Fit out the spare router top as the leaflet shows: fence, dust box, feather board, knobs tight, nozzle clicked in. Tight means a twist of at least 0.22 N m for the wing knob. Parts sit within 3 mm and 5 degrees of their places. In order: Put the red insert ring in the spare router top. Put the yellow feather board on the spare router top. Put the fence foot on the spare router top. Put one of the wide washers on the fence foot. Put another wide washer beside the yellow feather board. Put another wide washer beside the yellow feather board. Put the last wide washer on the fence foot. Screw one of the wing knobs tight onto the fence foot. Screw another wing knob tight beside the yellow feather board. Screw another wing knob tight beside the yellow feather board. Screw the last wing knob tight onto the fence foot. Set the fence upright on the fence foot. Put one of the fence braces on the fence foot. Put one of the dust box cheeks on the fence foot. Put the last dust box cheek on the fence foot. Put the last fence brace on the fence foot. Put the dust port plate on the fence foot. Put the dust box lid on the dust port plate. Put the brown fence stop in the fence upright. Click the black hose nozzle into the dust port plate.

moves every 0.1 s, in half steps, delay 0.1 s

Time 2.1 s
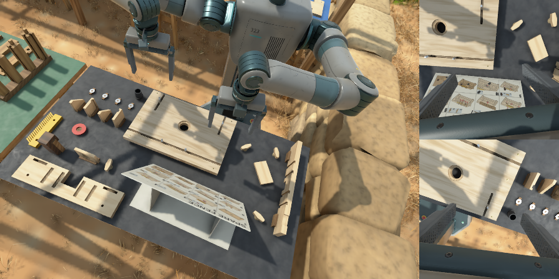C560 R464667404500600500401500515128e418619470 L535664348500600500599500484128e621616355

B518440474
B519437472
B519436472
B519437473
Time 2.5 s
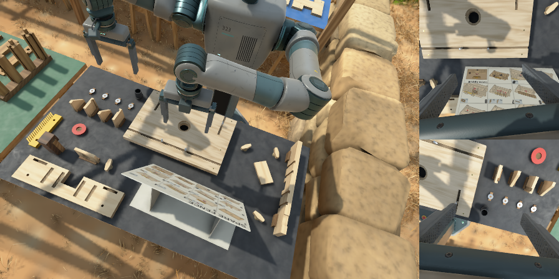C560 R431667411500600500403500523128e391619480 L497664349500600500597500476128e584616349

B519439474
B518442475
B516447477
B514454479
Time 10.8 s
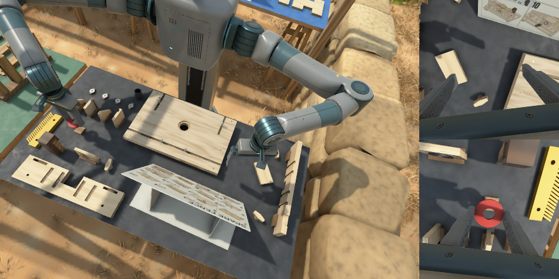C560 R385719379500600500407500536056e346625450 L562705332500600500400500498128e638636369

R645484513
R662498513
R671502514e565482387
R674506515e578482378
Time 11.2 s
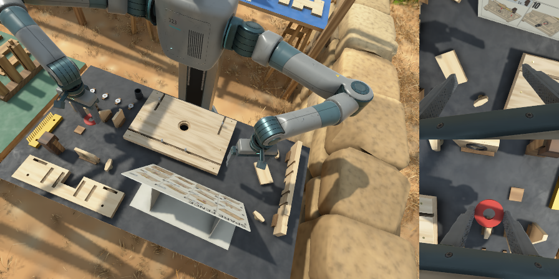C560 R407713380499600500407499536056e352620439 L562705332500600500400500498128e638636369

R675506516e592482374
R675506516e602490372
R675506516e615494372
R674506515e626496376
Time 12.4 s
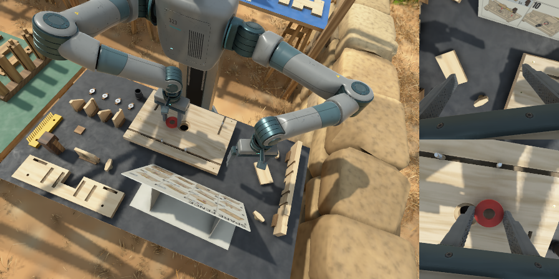C560 R490717384499600501407499536056e412617385 L562705332500600500400500498128e638636369

R545510506
hold
hold
hold
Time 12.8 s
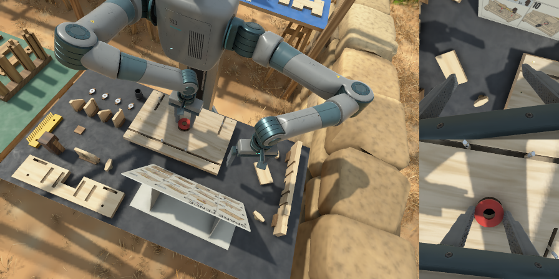C560 R500719385500600500407500536056e422620382 L562705332500600500400500498128e638636369

hold
R501514502
R500528504
R500532504
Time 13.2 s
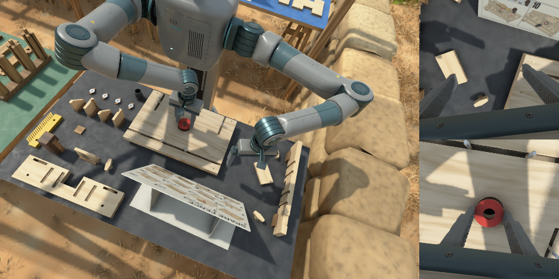C560 R501720385500600500407500536056e422620381 L562705332500600500400500498128e638636369

R500524504
R497516503
R495508504
R492506506
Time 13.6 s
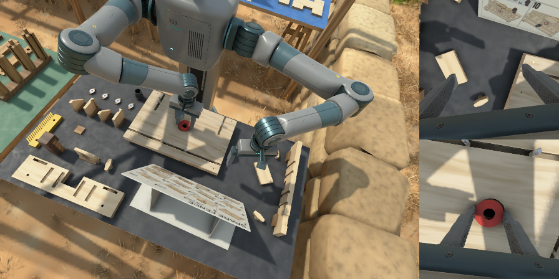C560 R501724385500600500407500536056e423623381 L562705332500600500400500498128e638636369

hold
R491506504
R494506501
R494506496
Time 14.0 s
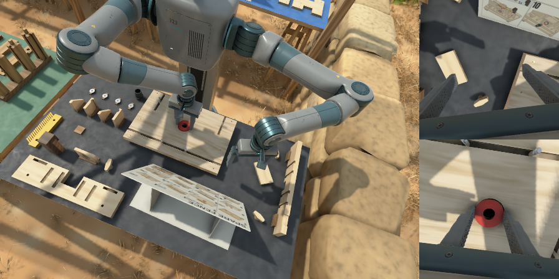C560 R501724385501600500407501536056e422624381 L562705332500600500400500498128e638636369

R499502494
R500500496498500501500
R500498500
hold
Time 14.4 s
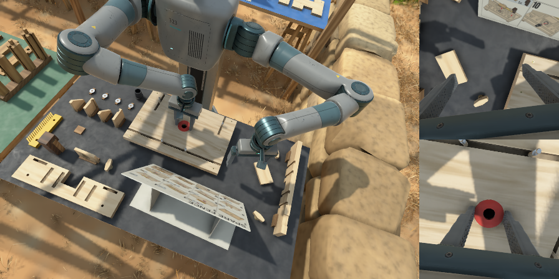C560 R500725385500600501407500536056e422624381 L562705332500600500400500498128e638636369

hold
hold
hold
R500498500498500501519
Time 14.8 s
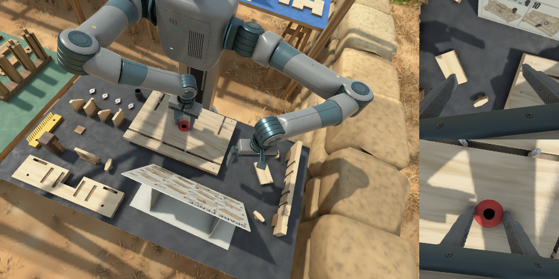C560 R500725385500600500407500536056e422624381 L562705332500600500400500498128e638636369

hold
hold
hold
hold
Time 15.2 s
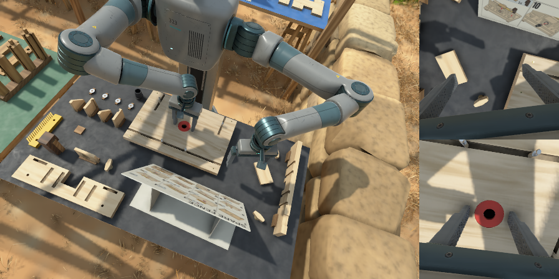C560 R500725385499600500407500536075e423624380 L562705332500600500400500498128e638636369

hold
R496478502
R487458500
R449456490e446468521
R406468482e403474534
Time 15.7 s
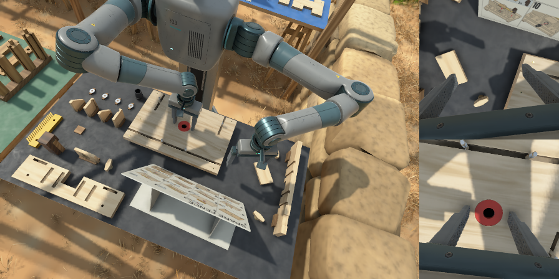C560 R499722385499600499407500536075e422622381 L562705332500600500400500498128e638636369

R366484471e370486547
R346496467502500499503e353498559
R337502467e353504568
R336504465e361504575
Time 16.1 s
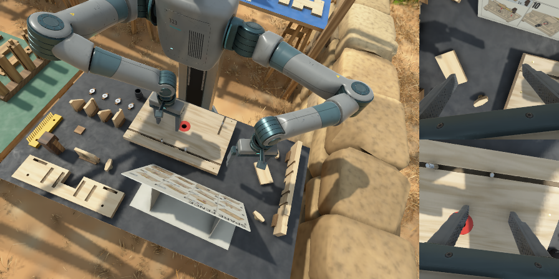C560 R479719380500600500407500536078e404619388 L562705332500600500400500498128e638636369

R336504465
R335504466
R334504469
R333504471e391510594
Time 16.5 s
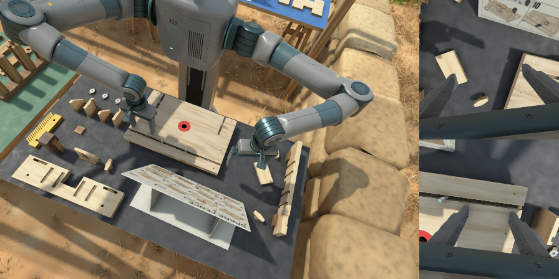C560 R453720374500600500407500536078e382620401 L562705332500600500400500498128e638636369

R333504478
R333504482
R333504491
R332504498e422518602
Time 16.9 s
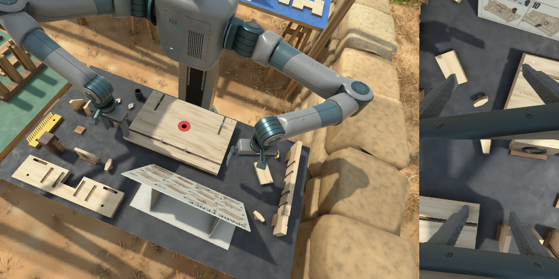C560 R427721370500600500407500536078e365622417 L562705332500600500400500498128e638636369

R331504505e430512602
R331504510e440514598
R333504515e447516595
R332504518e452520592
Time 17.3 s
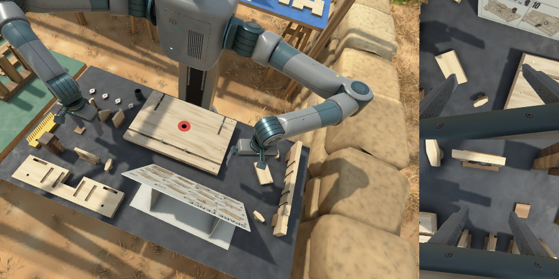C560 R400722371500600500407500536078e353624433 L562705332500600500400500498128e638636369

R330504519e459520587
R330504519e466520579
R331504520e473520570
R337506520e478520558
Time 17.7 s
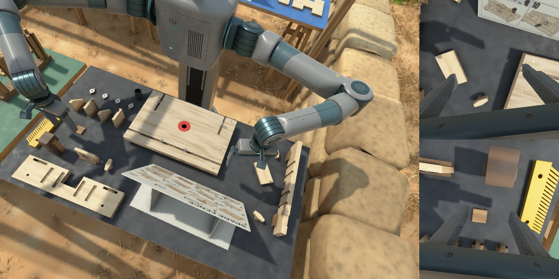C560 R373722374500600500407500536078e346627448 L562705332500600500400500498128e638636369

R356514518e484522542
R383522514e490522522
R425522510
hold
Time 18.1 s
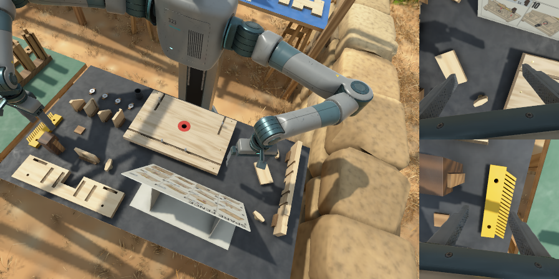C560 R351725377500600500407500536078e343631457 L562705332500600500400500498128e638636369

hold
hold
hold
hold
R499518498500498500500
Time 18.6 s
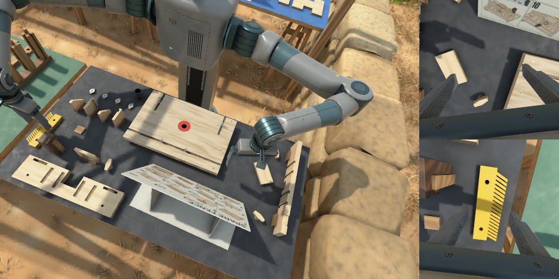C560 R348726377500600500407500536078e343632458 L562705332500600500400500498128e638636369

R499536498
R499550498
R500550500
R500540500
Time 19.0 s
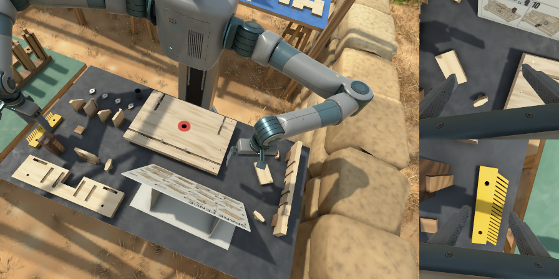C560 R348731377500600500406500535078e343634456 L562705332500600500400500498128e638636369

R501526502
R501514502
hold
hold
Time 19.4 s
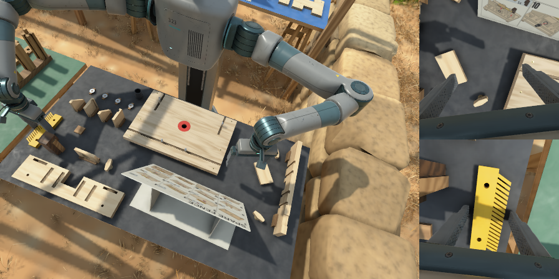C560 R348736376500600500406500535078e343636455 L562705332500600500400500498128e638636369

hold
R500498500500500500460
R501498502500500500460
R501498502500500500460
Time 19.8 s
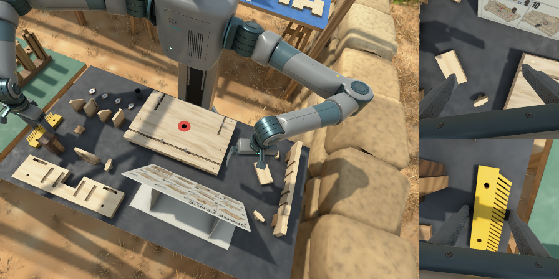C560 R348737376500600500406500535069e343637455 L562705332500600500400500498128e638636369

R501498502500500500490
R501498502500500500490
R501498502500500500490
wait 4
R501488502
R501476502
R501454502
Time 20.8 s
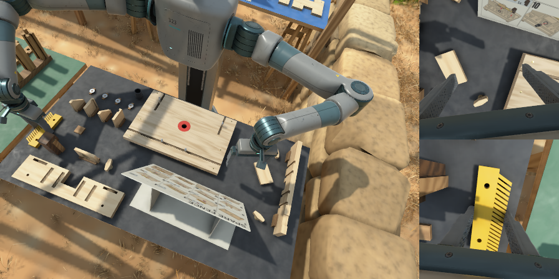C560 R348736376500600500406500535057e343637455 L562705332500600500400500498128e638636369

R501432502e501468511
R501410502
R501392502
R501384502
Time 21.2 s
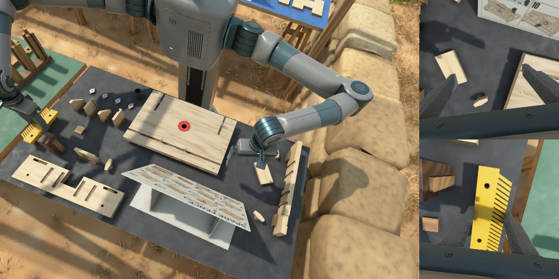C560 R348726376500600500406500535057e343633457 L562705332501600500400501498128e638636369

R503382503500502500500
R516392501500506500500e506454508
R539406498500512500500
R574434494500522500500
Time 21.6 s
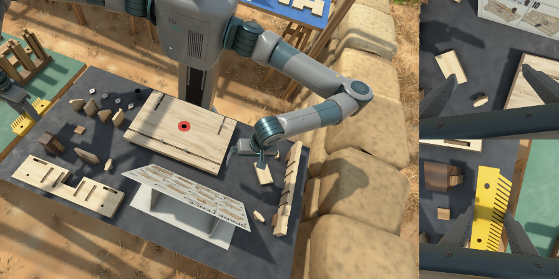C560 R349708376500600500407500537057e343626460 L562705332501600500400501498128e638636369

R609462492502532499500
R636486490500542500500
R653500489500548500500e524476438
R661506487499550498500e531472429
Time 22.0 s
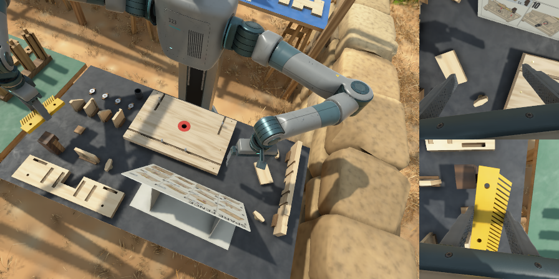C560 R366702374499600500415499553057e345621457 L562705332501600500400501498128e638636369

R666510487499552498500e539470416
R669512488499552498500e544472409
R669512488499554498500e552474401
R669512488499554498500e560476395
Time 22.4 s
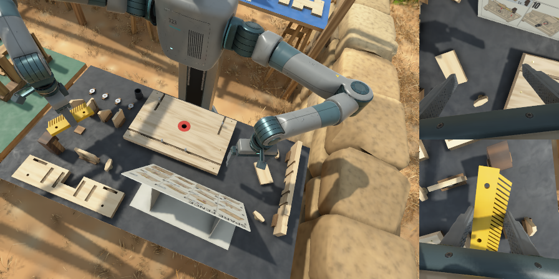C560 R392704371499600500433499575057e350616445 L562705332501600500400501498128e638636369

R669512488499554498500e569476391
R669512488499552498500e582476385
R668512487499552498500e589478387
R668512487499552498500e598482387
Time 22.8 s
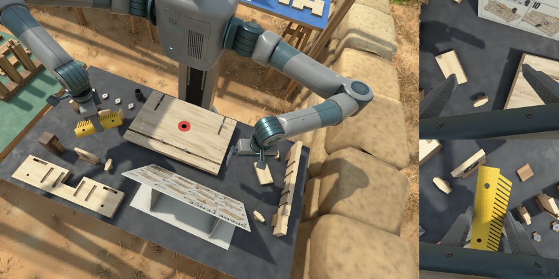C560 R418706369498600500458499591057e360611428 L562705332501600500400501498128e638636369

R668512487499554498500e607484389
R668512487498554496500e616486394
R669512488499552498500e625488398
R667512489499552498500e630492405
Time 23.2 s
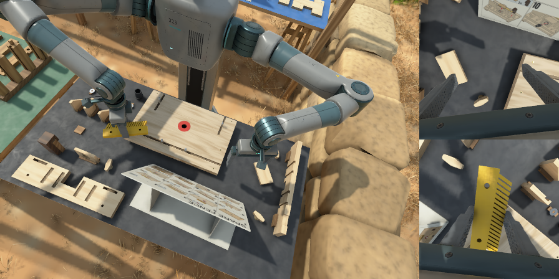C560 R445708366499600500486500599057e377608410 L562705332500600500400500498128e638636369

R667512489499552498500e638496412
R666510487499554498500e642498421
R663512486497552499500
R647518490497546499500
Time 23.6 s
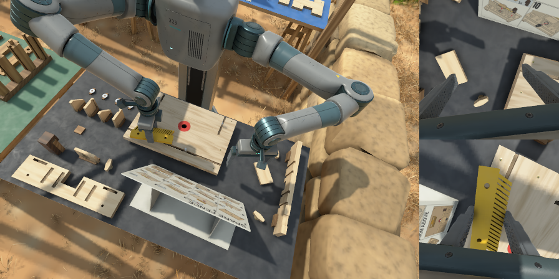C560 R472710363499600501515499599057e399606395 L562705332500600500400500498128e638636369

R622526492497538499500
R580522496499526498500
hold
hold
